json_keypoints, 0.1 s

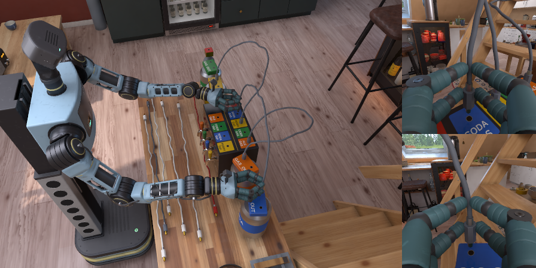R 681 -438 278, 98 -20 0, -20 -98 -2, 2, tips 18 -10 130, 19 8 129, -19 15 131, -19 -12 130. L 733 -9 238, 82 -57 -1, -57 -82 1, 2, tips 18 10 130, 19 -9 130, -19 -13 131, -19 13 131. Base. Camera 399 -929 1206, 11 63 -77, 98 -21 -3
{"right": {"points": [563.0, -414.0, 278.1, 682.7, -427.5, 278.3, 678.4, -448.8, 277.9], "thumb": [18.1, -9.5, 130.0], "index": [18.6, 8.4, 129.4], "middle": [-18.6, 14.5, 130.9], "ring": [-18.6, -12.2, 130.2]}, "left": {"points": [633.8, 59.6, 239.3, 726.3, -17.7, 237.6, 738.7, 0.4, 237.4], "thumb": [18.4, 9.5, 129.7], "index": [18.6, -8.6, 129.6], "middle": [-18.6, -13.3, 130.7], "ring": [-18.6, 13.3, 130.7]}, "base": [0.0, 0.0, 0.000]}

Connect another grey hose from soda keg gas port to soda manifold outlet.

{"right": {"points": [562.2, -413.9, 268.0, 681.8, -428.2, 268.1, 677.8, -447.8, 267.8], "thumb": [19.0, 5.6, 122.0], "index": [18.6, -13.4, 117.4], "middle": [-18.6, -12.4, 116.9], "ring": [-18.6, 11.8, 117.3]}, "left": {"points": [632.0, 59.4, 227.7, 725.0, -17.1, 226.3, 736.4, -0.6, 226.1], "thumb": [18.4, -6.5, 121.7], "index": [18.6, 15.3, 115.6], "middle": [-18.6, 13.7, 115.7], "ring": [-18.6, -14.8, 115.6]}}
